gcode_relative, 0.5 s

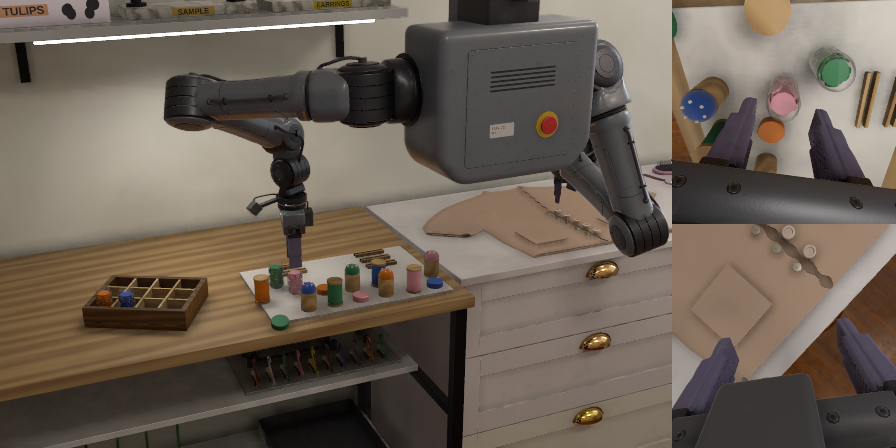R 307 -470 149, 36 -31 -88, -64 -77 0, 94. L 364 281 100, 0 0 -100, 97 -25 0, 50. Camera -1267 833 812, 87 -35 -35, -38 -92 -2

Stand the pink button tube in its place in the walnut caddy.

T1 G91 G1 X0.1 Y0.0 Z0.0
T2 G91 G1 X0.2 Y0.7 Z-36.1
